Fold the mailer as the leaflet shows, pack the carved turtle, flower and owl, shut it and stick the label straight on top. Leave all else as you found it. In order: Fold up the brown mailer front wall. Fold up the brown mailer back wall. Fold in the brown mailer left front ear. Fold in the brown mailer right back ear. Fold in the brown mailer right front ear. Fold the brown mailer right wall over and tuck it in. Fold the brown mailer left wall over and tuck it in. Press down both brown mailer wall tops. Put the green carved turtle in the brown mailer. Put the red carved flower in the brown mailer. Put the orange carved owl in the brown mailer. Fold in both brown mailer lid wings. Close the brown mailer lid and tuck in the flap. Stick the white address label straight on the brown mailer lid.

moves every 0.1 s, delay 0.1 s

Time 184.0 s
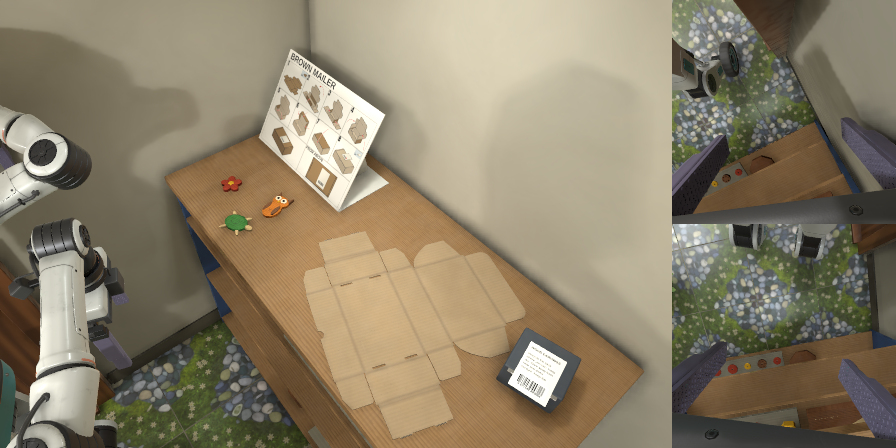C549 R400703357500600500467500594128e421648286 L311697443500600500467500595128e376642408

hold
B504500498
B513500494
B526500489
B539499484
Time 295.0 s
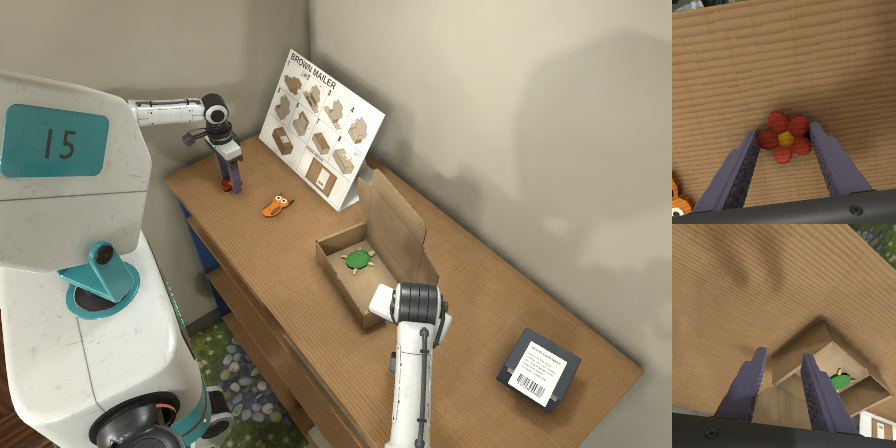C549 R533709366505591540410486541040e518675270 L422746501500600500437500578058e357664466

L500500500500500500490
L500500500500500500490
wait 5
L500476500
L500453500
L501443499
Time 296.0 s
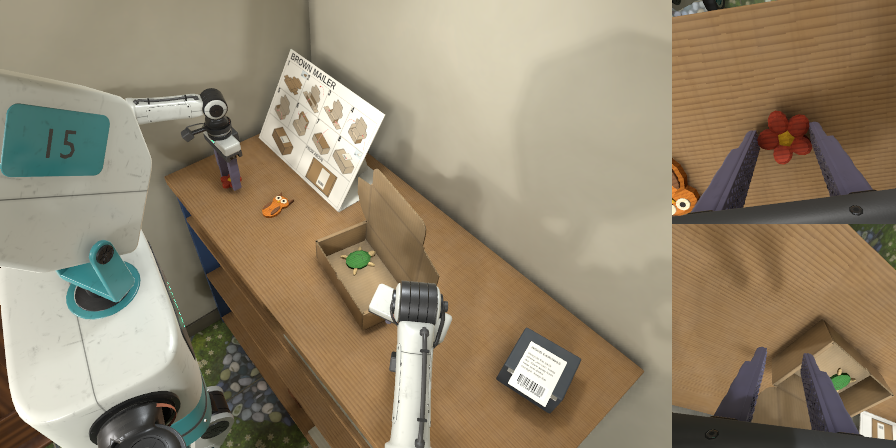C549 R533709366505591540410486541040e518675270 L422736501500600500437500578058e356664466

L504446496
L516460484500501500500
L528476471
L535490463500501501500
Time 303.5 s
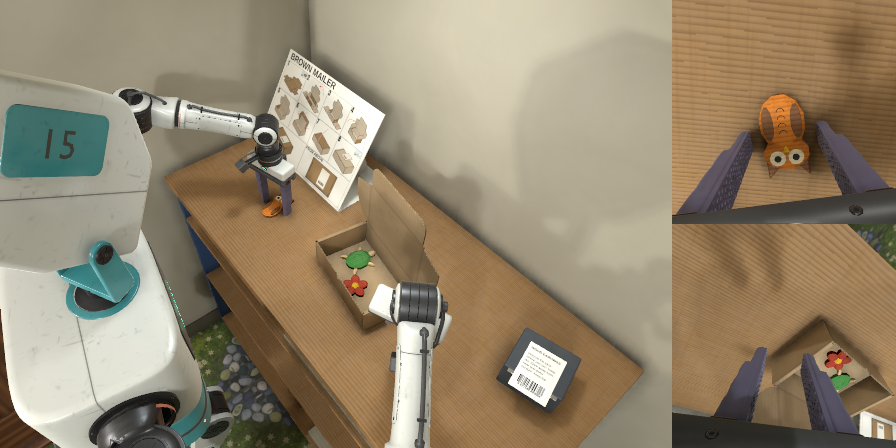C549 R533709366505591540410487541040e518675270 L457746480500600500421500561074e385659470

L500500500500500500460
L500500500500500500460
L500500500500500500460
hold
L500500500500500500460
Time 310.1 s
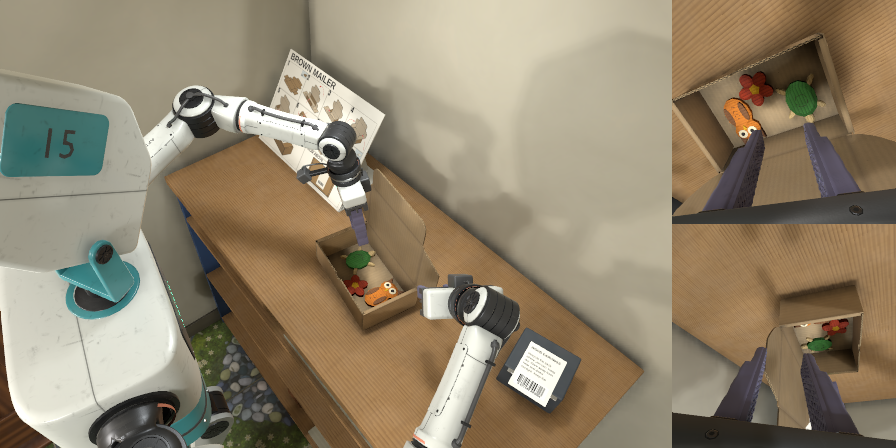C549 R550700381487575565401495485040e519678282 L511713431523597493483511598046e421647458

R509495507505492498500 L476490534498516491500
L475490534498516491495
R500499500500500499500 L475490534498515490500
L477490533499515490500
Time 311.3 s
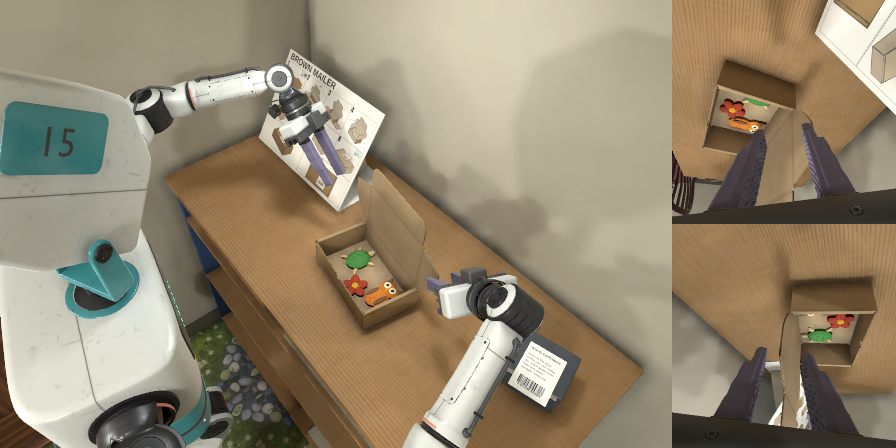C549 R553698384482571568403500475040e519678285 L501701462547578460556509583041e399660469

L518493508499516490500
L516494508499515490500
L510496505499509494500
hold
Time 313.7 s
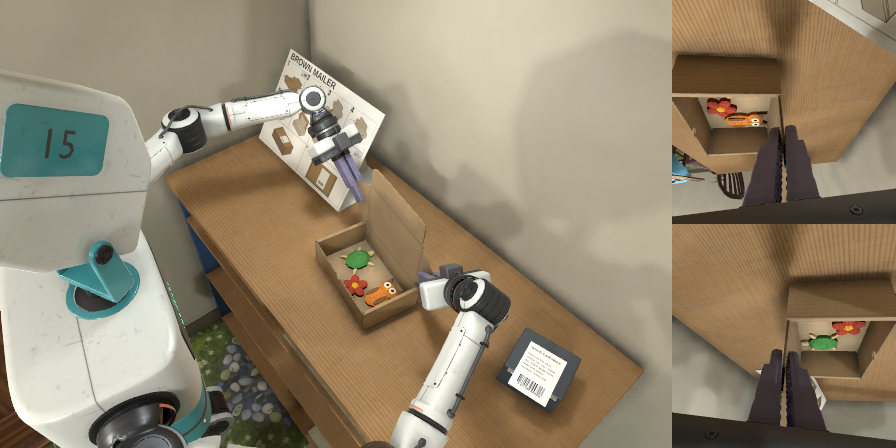C549 R548712397482571568403499475003e518684291 L517712454547571448574501567003e414668464

R500500499500501500500 L500500500500498500500
R499500499499508500500 L499500499500491500500
R496500499499516500500 L497500498500485500500
R494500499500519500500 L496500497500482500504
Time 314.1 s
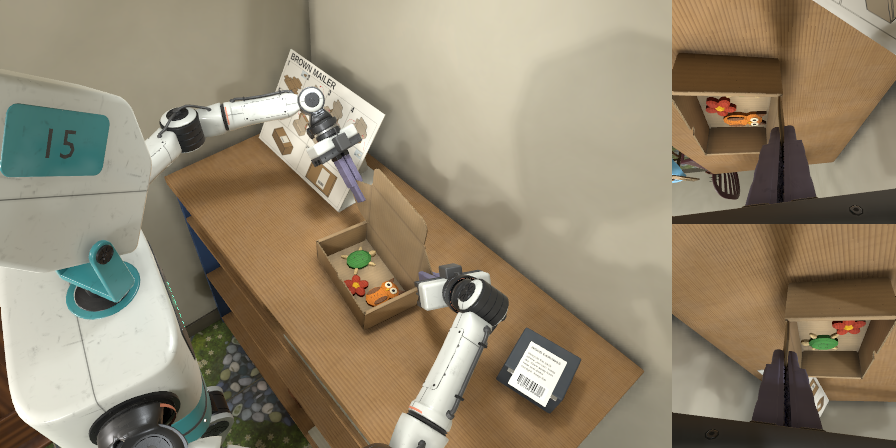C549 R548712397487571570401499483002e518685287 L517712453551571452568501574002e408668467

R495500499500519500500 L497500497500481500500e472491508
R497500500499518500500 L497500497500481500500
R497500501499518501500 L497500497500481501500
R497500501499519501500 L498500497500482501500
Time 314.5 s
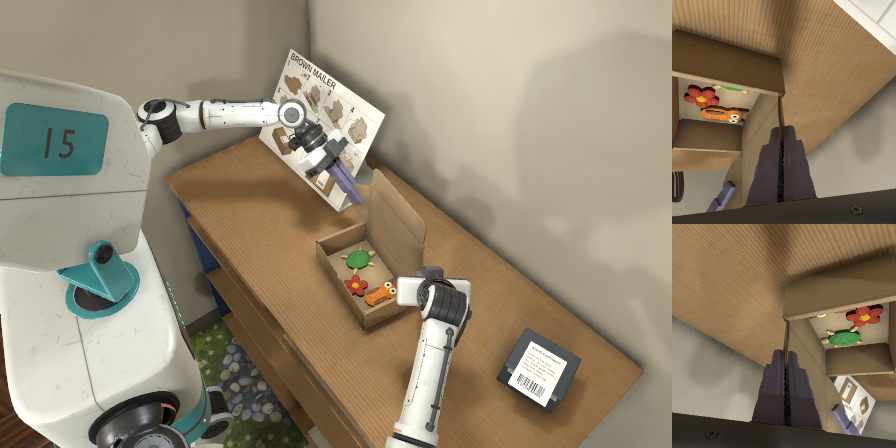C549 R545712396507571570401500511002e517686280 L515712452563571469544500590002e397664470

R496500501499519500500 L499501497500482501500
R496500501499519500500 L499501497500482501500
R497500501499518501500 L499501496500481501500
R497500502499518501500 L499501496500481501500e503486498
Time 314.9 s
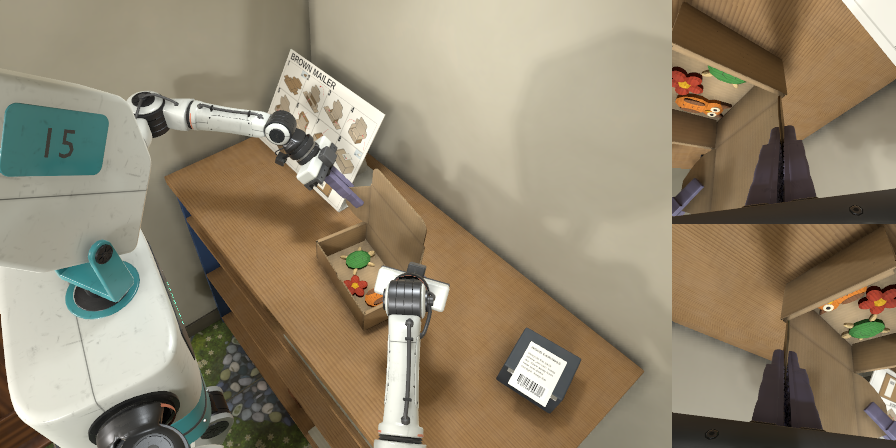C549 R544712397527571565408500539002e517686282 L515712450569571487518500598002e394659470

R497500502499518501500 L499501496500482501500
R497500502499518500500 L500501497500482501500
R497500502500519500500 L501501497500482501500
R498500503500519501500 L501501497500482501500
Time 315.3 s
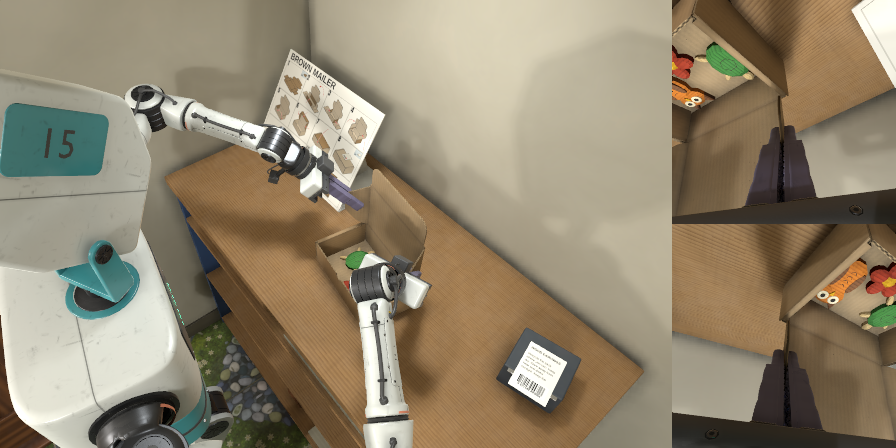C549 R542712397544571555422500563002e518687290 L515712449570571507490500599002e398656469

R498500503500518501500 L501501497500481500500
R498500503499518500500 L501501497500481500500
R497500502500518500500e497497529 L501501497500482500500
R497501502501515498500 L500502497501485498500e522497491
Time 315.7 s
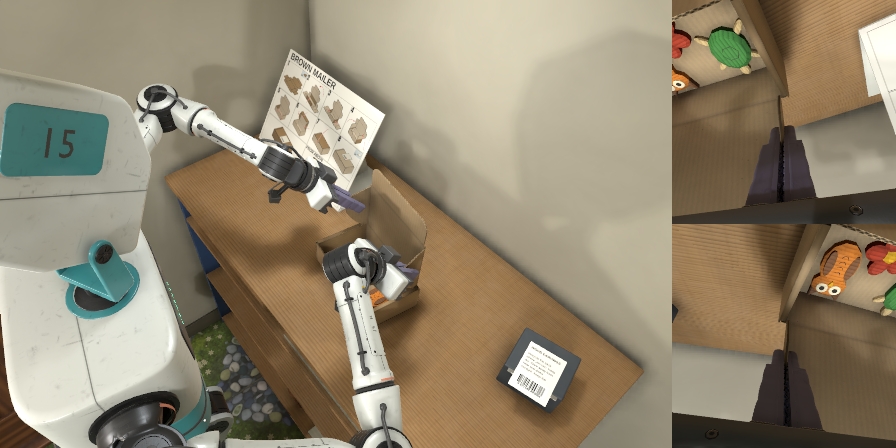C549 R541712399558571540443500582002e516686303 L515712447565571527462500593002e408655466

R496502500503511495500 L498503497503488495500
R493505498506506490500 L494506496505493490500
R491506496507502486500 L491508496507497486500
R490507495508500484500 L490509496508499485500
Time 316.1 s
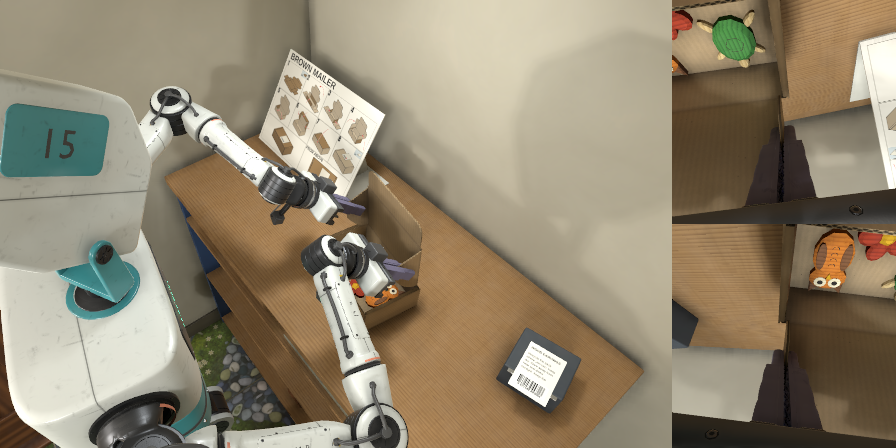C549 R539713398571560536456499590002e515690304 L514713445569560540449501586003e410658465

R491508495508500484500e497513491 L491509497508500485500
R492508496508500484500 L492510497508500485500
R493508496507501485500e497509497 L492511497508500485500e504524499
R493509496508501485500e494516498 L492511497508499485500e505524496
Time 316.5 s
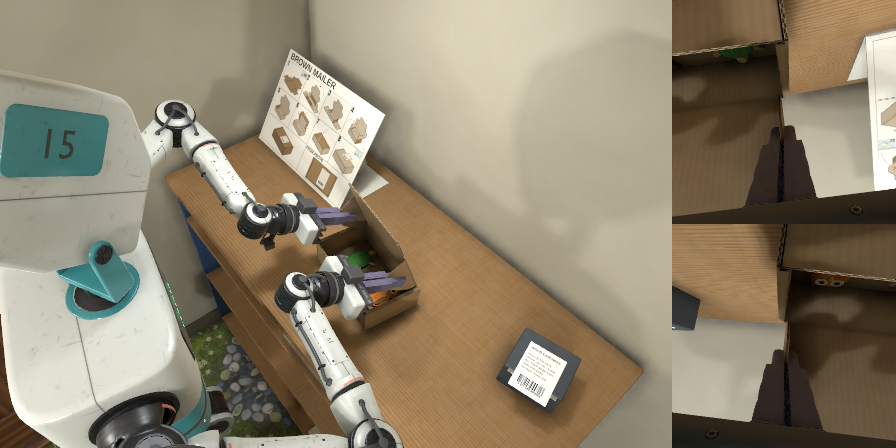C549 R535716396583536543455498589002e513696301 L510716443581535547450502586003e410669466

R494509497507500486500 L493511497507499486500e507524496
R496505498504500491500 L495508498505500491500e505517496
Le500507499
hold
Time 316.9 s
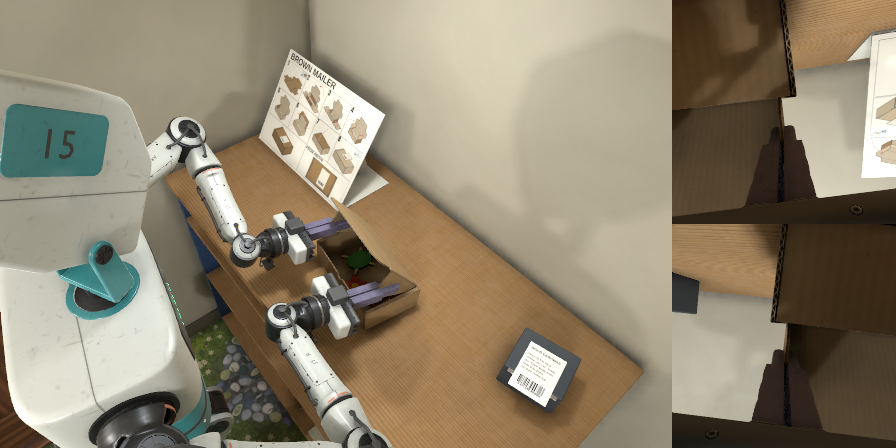C549 R533719395588517545455498589002e511701300 L508718442586516549450502587003e411675465

hold
R500500500500500500514
hold
hold
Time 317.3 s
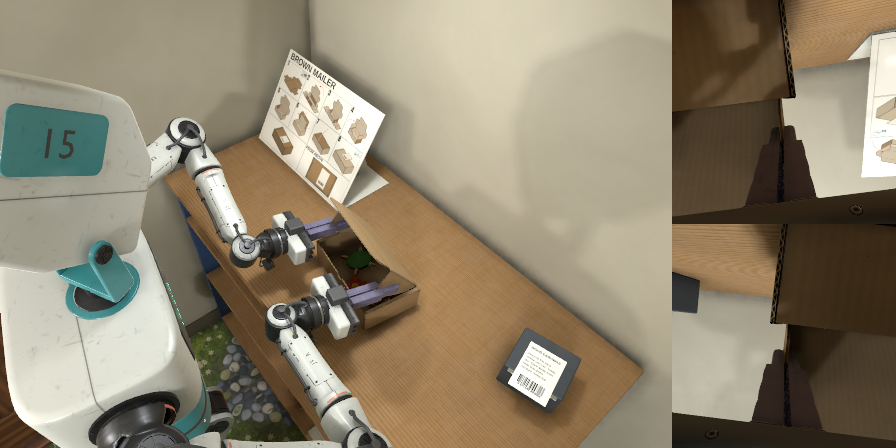C549 R533719395588517545455498589002e511701300 L508718442586516549450502587002e411676465

hold
R498500500
R489499495
R479498490
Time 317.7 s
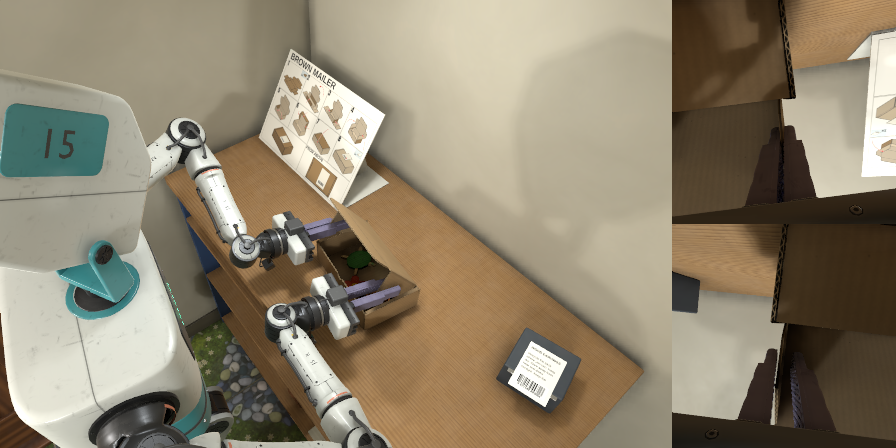C549 R532719395588517545455498589016e511701300 L508718442586516549450502587002e411676465

R475497488
R475497487e497504504
R480497484
R488497482
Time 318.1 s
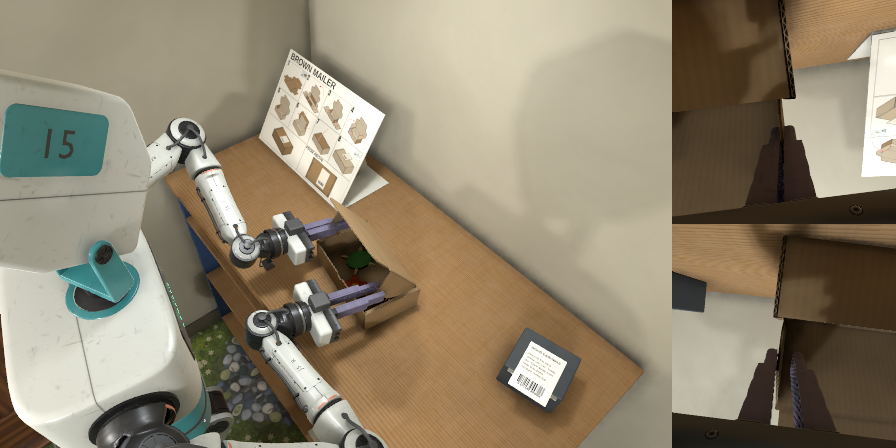C549 R521717389588517545454498589016e510703300 L508718442586516549450502587002e411676465

R500497479
R511496479499500500510
R518492486493496501500
R518487495488491502521e514469471
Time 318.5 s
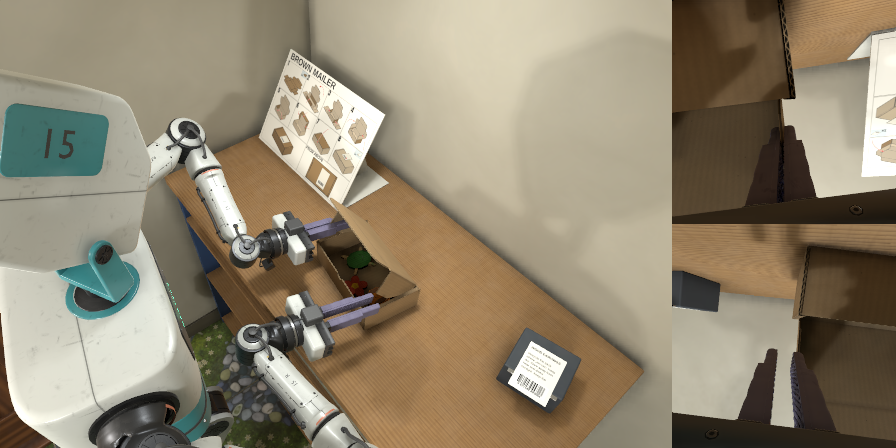C549 R523716380587518546454500589016e513700290 L508718442586516549450502587002e411676465

R518485499485489503500
R518486500484488503509
R517485500485488503500
R516484500485488503503
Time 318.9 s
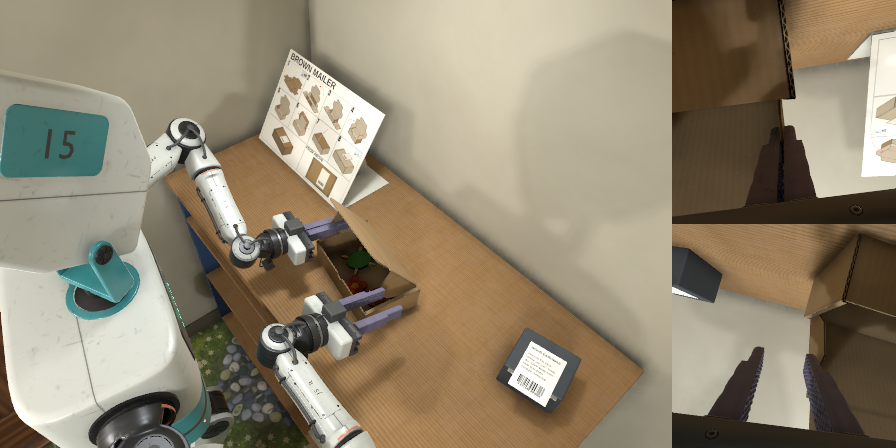C549 R531709380578532554439517578046e517685278 L508718442586516549450502587002e411676465

R513483502485488502500
R510482504485488502500
R508481506484489503500
R507479507484489503500e502466501 Le500500500
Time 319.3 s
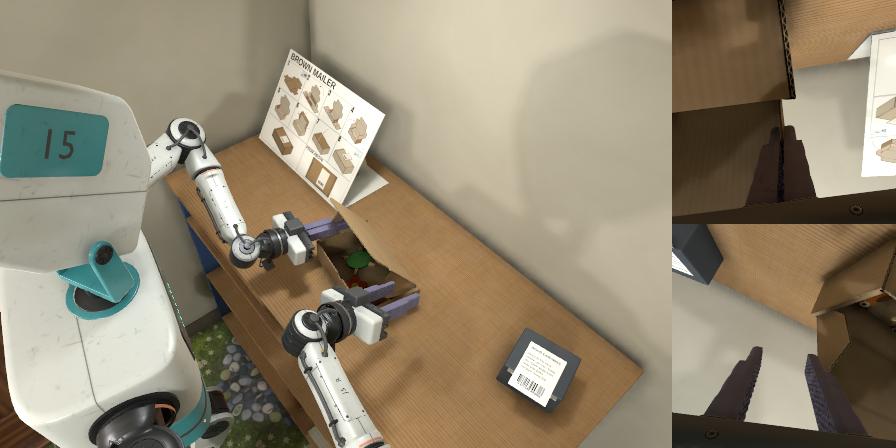C549 R536702381567547558426531560049e518671272 L508718442586516549450502587002e411676465

R505479508484488503500
R505479507484488503500
R505479507485488503500
R505479507485488503500
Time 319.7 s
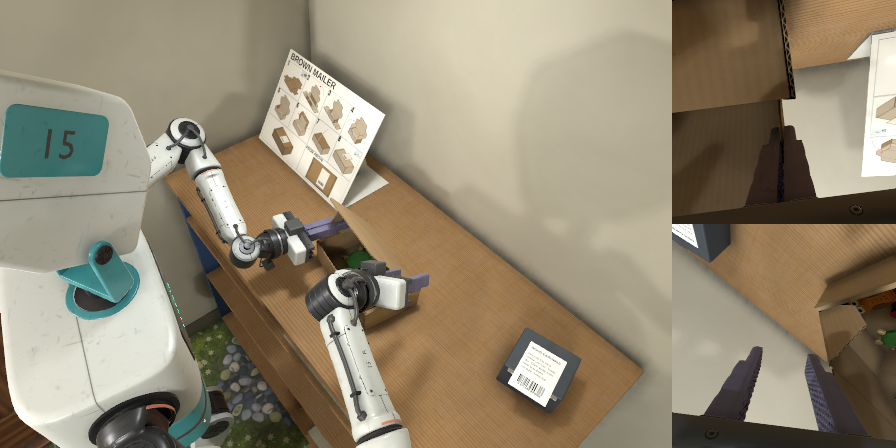C549 R539692384555563555416539538049e518658275 L508718442586516549450502587002e411676465

R505480507484488502500
R504481507484488502500
R499486511485488503500
R493491515485488503500
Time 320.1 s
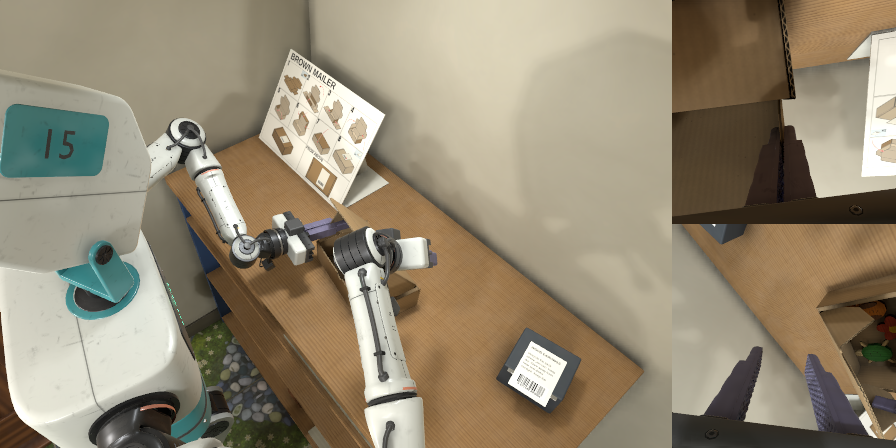C549 R540683388543577548410542512049e518650285 L508718442586516549450502587002e411676465

R488497520485489502500
R485501523485489501500
R484503524484488502500
R484502523484488502500
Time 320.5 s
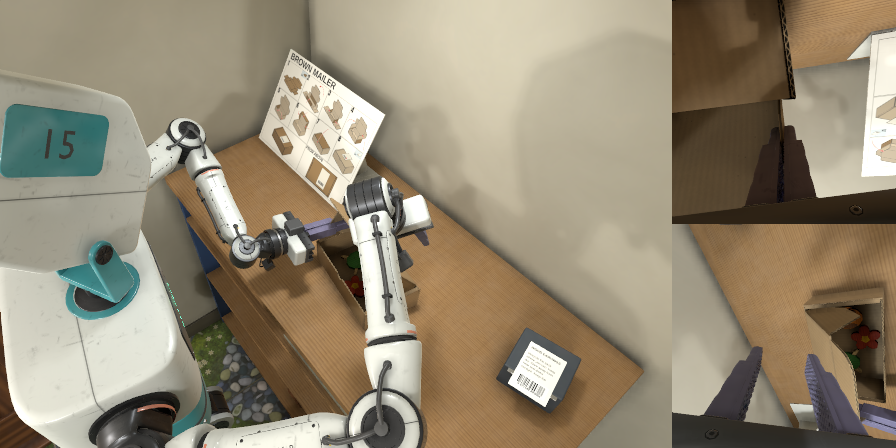C549 R535682396532588535409539486049e515644303 L508718442586516549450502587002e411676465

R484502523485489502500
R485503523486489502500
R486510521487489502500e480495543
R487517517488491501500
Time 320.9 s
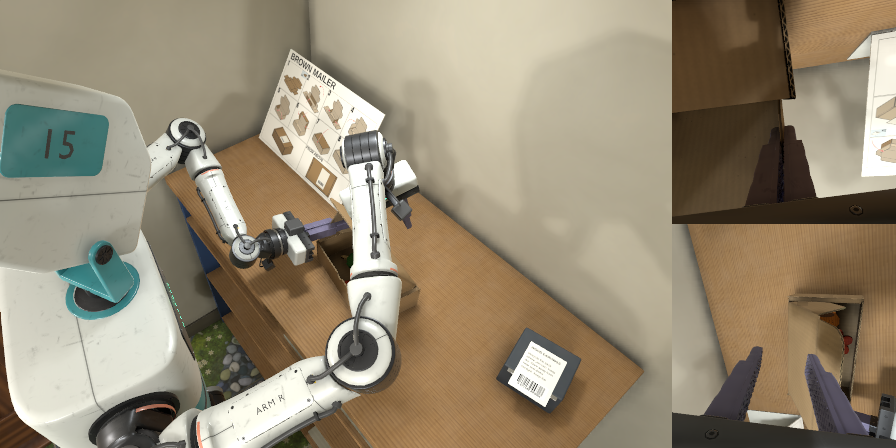C549 R527683406524595519412530462049e507641323 L508718442586516549450502587002e411676465

R488516507493495500500
R488512498
R488511493 L499503500
R488512494 L499504500
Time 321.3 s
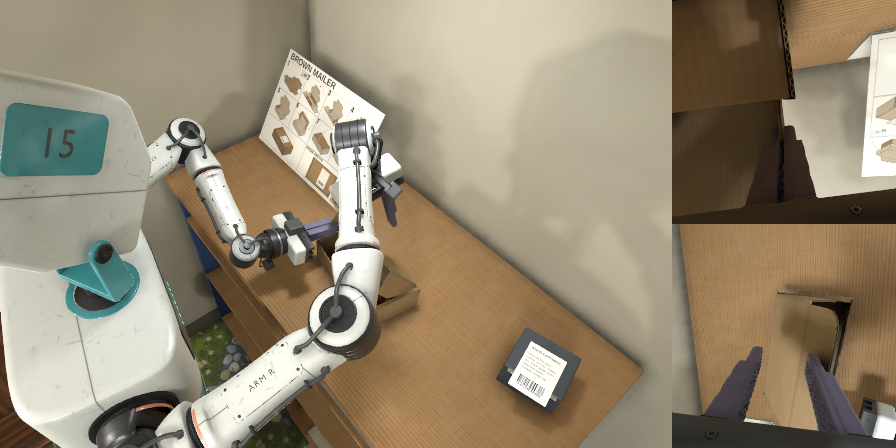C549 R522690408523596512415526454049e506642326 L508718442586516549450502587002e411676465

R487515494 L499505500
R487518494 L499506499
R489521494 L499505500
R491523496 L499504500
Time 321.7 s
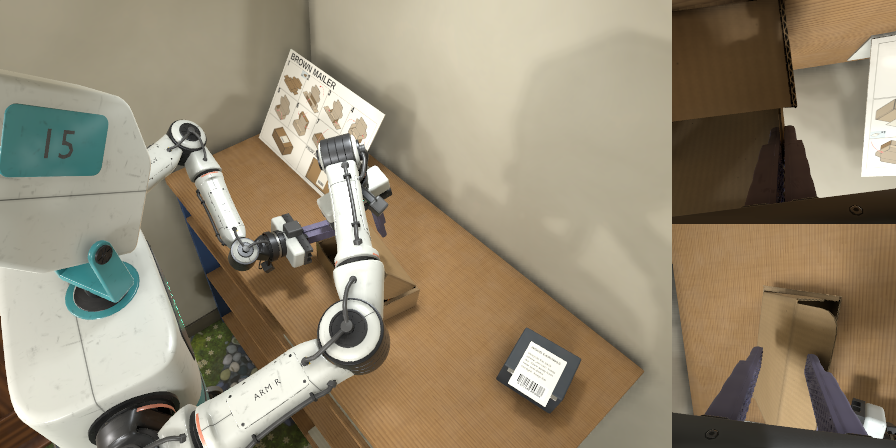C549 R517695405523596513415527455049e508645323 L507720442586515549450502587003e411678465

R493524497 L499504500
R495523498e504508496 L499505500
R496519498e503506497 L499505500
R497515499e502505499 L499504500499499502513
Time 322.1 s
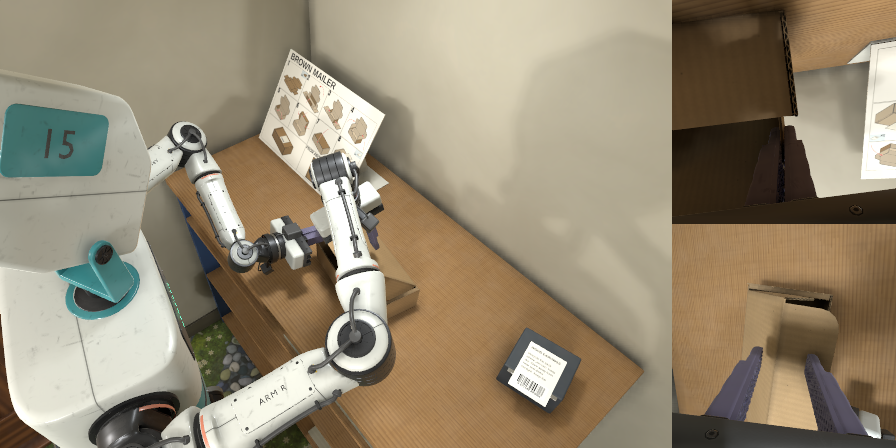C549 R514704404523596513415527455049e510648322 L506722441586515549450502587003e411679465

R498510500
R499506500 L500501500
hold
L497500498
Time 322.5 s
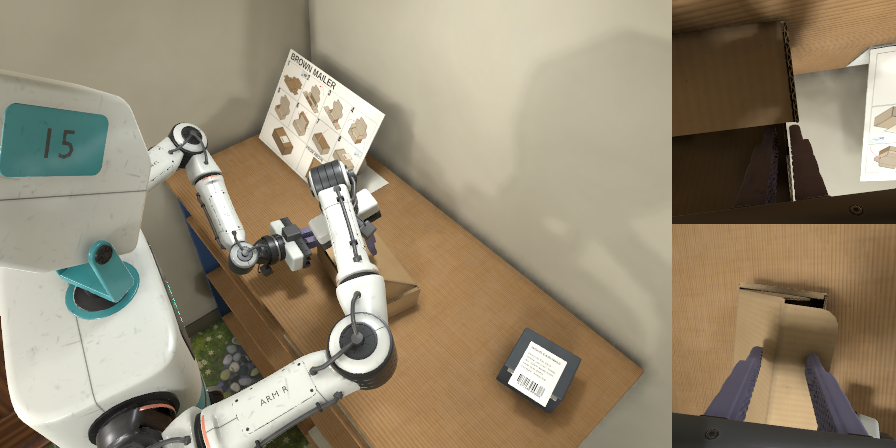C549 R513706404523597512415526454050e510649322 L506723441586516549450502586016e412679464

L481498490e497501501
R502502500500500500500 L464496484e493502503
L460494494499500501500
L466494511499500502508
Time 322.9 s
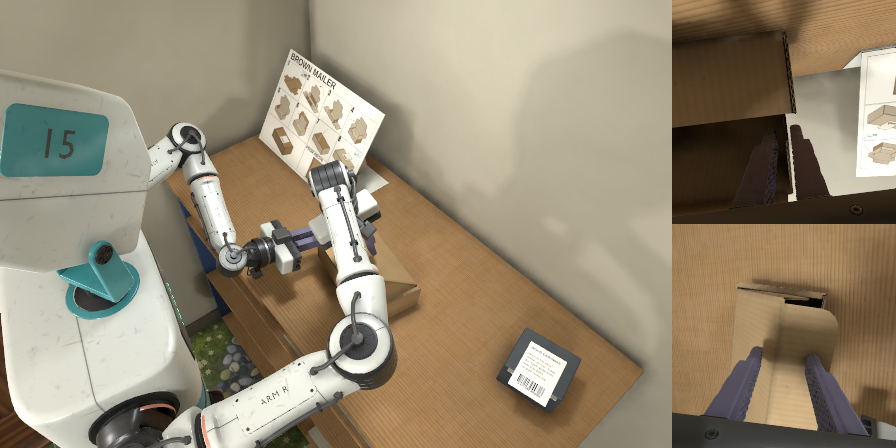C549 R513706404522597512415526454050e510649322 L496721436585517549450502587016e407679466

R501501501 L483494522497500507500
L500494527495501513516
L509494525493501516500
L510495522492501516510
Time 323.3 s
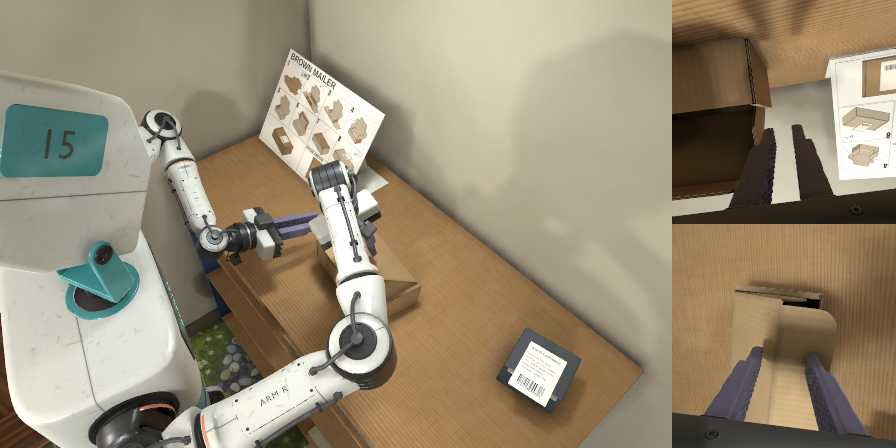C549 R513706404522597512415526454050e510649322 L490718446582531547450500587032e392668470

L510495519492501516500
L512495518492501517515
L518495514491501517500
L523495510491501516517
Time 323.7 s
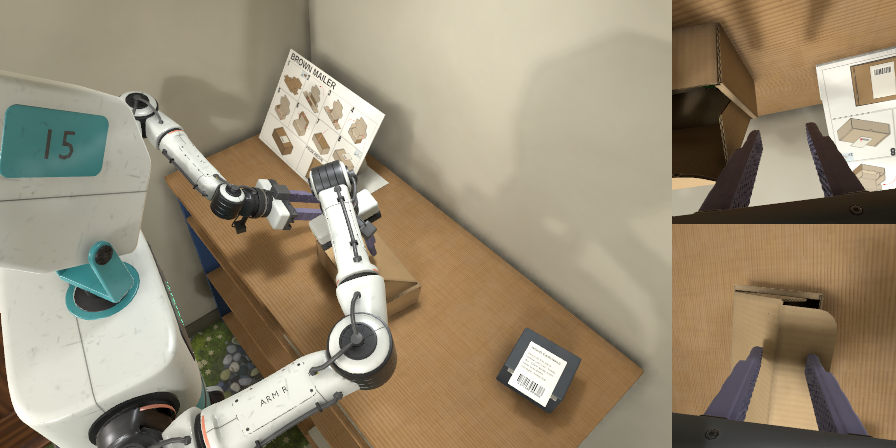C549 R513706404522597512415526454050e510649322 L495716454573555541452499588055e389658470

L526495507491500516500e529473491
L527496506491499517516e534475489
L529496504492500517500
L529499501492500516510
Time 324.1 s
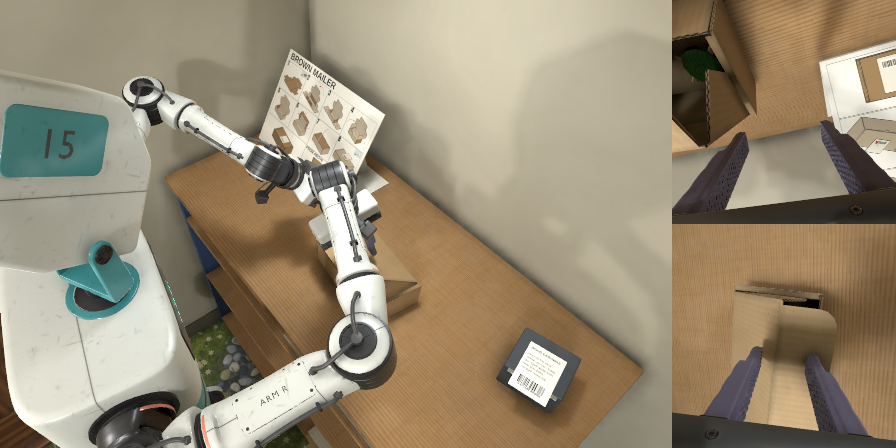C549 R513706404522597512415526454050e510649322 L507713458557576531452500588088e404648466

L533506490492500514500
L536515478493500512507
L537521472495500509500
L535522472496500508505e547510468
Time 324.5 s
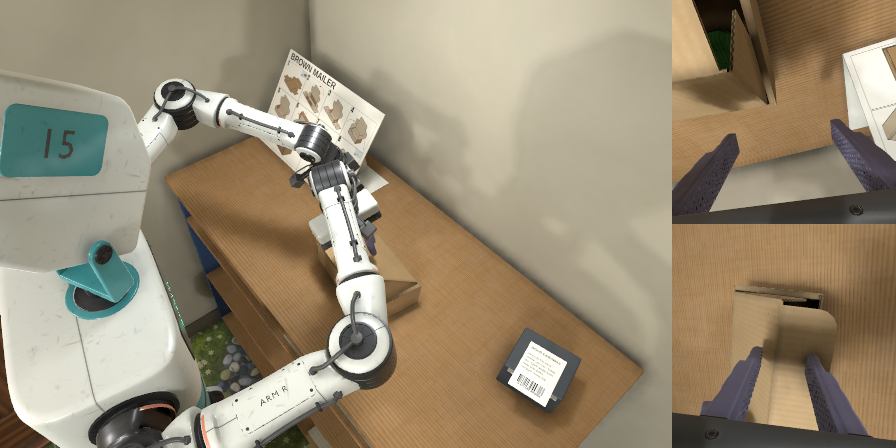C549 R513706404522597512415525454050e510649322 L522717452540589522452500588105e426649456

L528525476497500507500
L522527481498499505500
L512529490
L504528497
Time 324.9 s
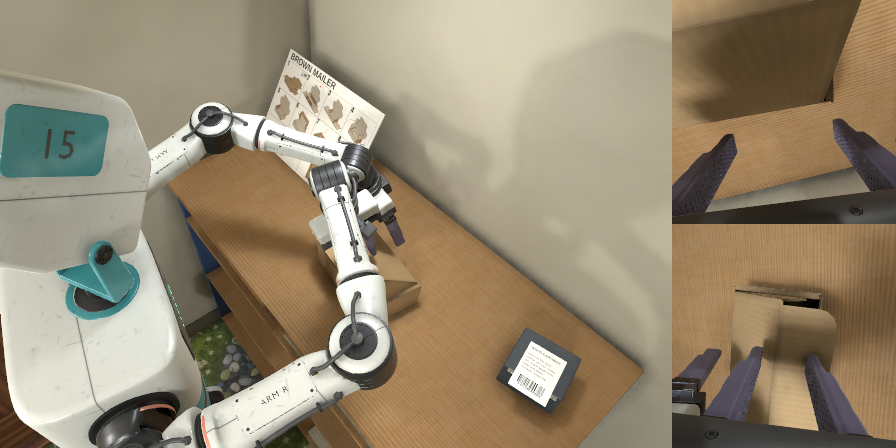C549 R513706404522597512415525454050e510649322 L534728442531593517452500588110e440656445

L500517501500500499500
L499506501
hold
hold
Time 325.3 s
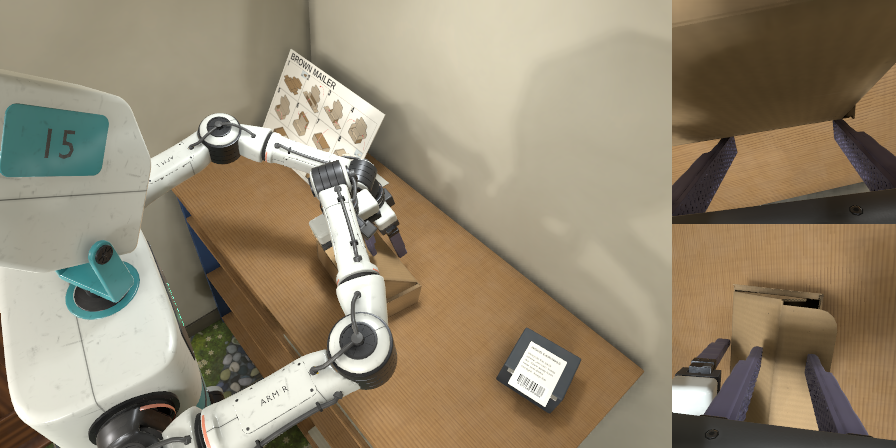C549 R513706404522597512415525454050e510649322 L534734442532593518452500588110e440658445

R500509501501498498500 L496500502500499500500
R500516502502497496500 L493500503500497500500
R503520503502498496500 L495500502
R507519505503499496500 L497501500
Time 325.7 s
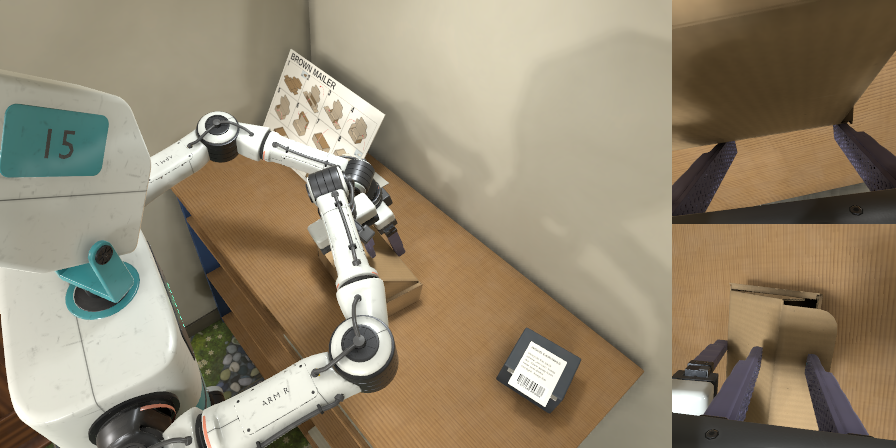C549 R513711404525596514417529452050e511652321 L532734443532593519449500586111e439658447

R512518506503500495500
R515516507503501494494
R511513505505501491500
R505511501506500489500
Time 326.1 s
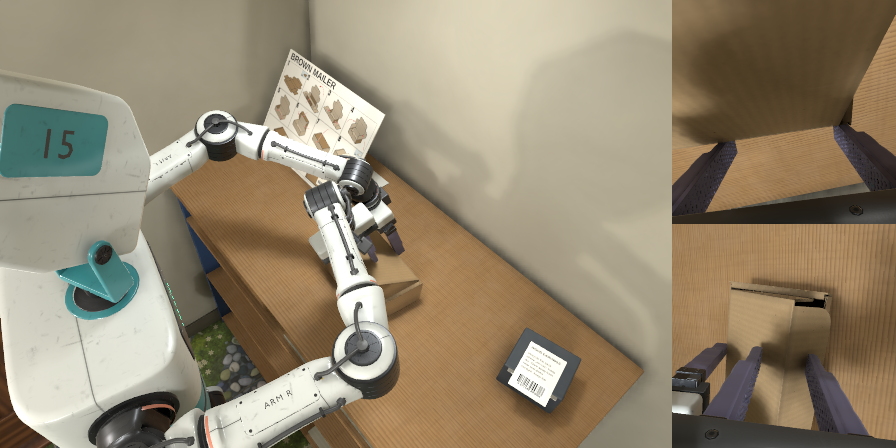C549 R516717406531593518419536453050e512655320 L532733443532593519449500586110e438658447

R501509499506500489500
R500510499506501490500
R501511499505501491500e500500500
R501510499504501491500
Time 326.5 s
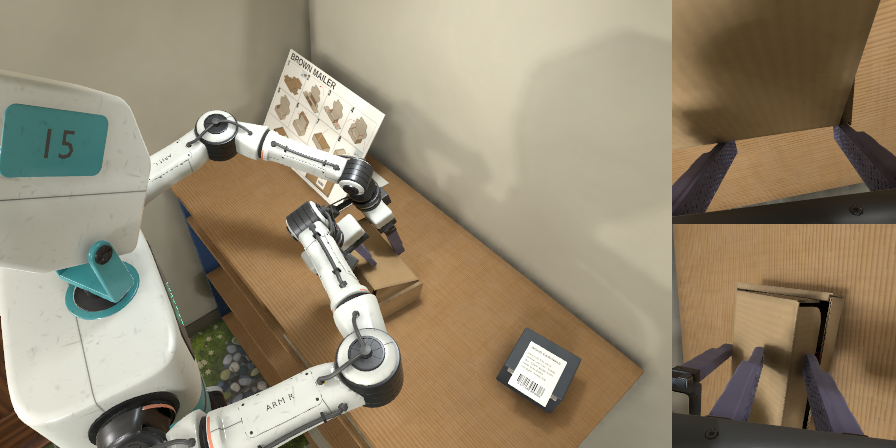C549 R515721406544586526426551457045e513655319 L532733443532593519449500586110e438658447

R502505500
R502503500501500498500
R503501501
hold
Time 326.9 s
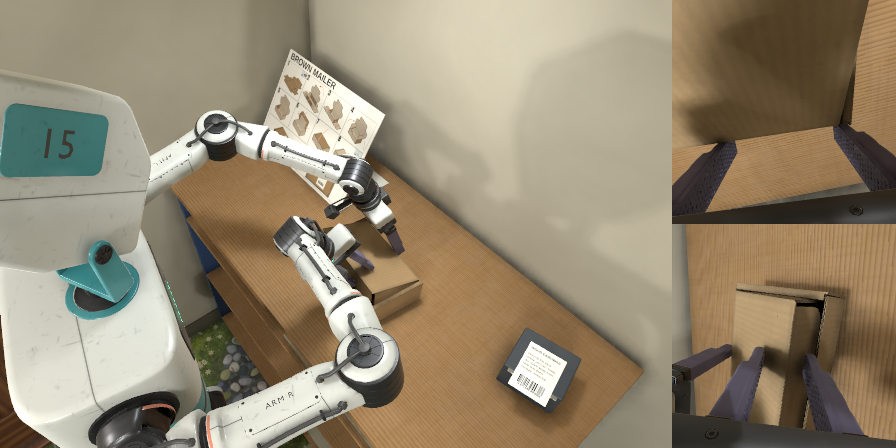C549 R515723405549582529429557458045e513656319 L532733443532593519449500586110e438658447

R503501501500501500510
R502502501497499506500
R500504500493498512518
R498507499491499515500
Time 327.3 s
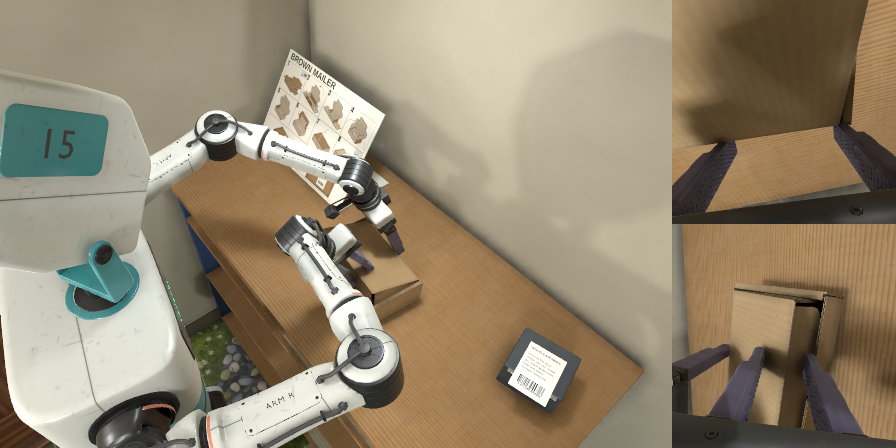C549 R515723405543586526426550455047e513656319 L532733443532593519449500586110e438658447

R495509498491499516512
R493510497491499516500
R492513496491500515500
R494514497493500512500
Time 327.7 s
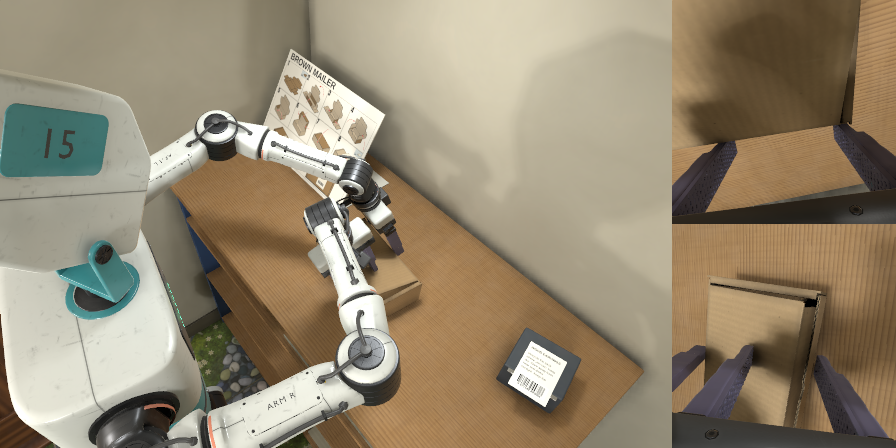C549 R513727404522597514418526449070e512660322 L532734443532593518449500586110e438658447

R496513498495500509500
R498508499
hold
hold
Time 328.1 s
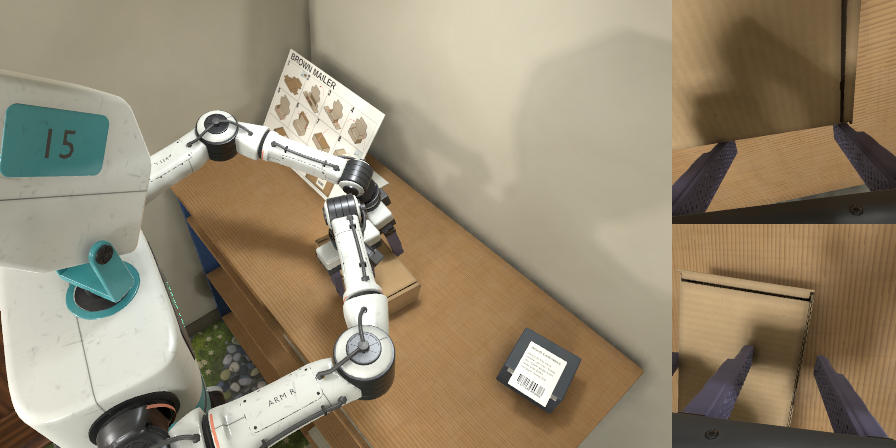C549 R512731404512599508416514448070e511662324 L532734443531593518450500586110e438658447

R502479498500499500500 L503481502
R507459495502498499495e502477490 L503463503499500501466e500482496
R520458486505496497500 L490459500497499505500
R532472477508492495490 L476467496495498510460
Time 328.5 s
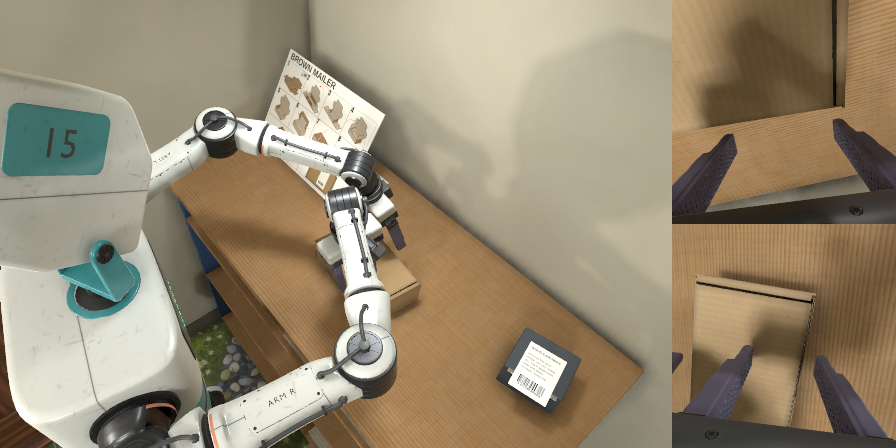C549 R514720402513599510417517446070e513656318 L532724443530594517449500586110e438652446

R541486473511490494500 L469475495493498513460
R543495471511489494485 L467482494492498513460
R543499470511489493500 L478490496495499509465
R543499470512489493495e503510440
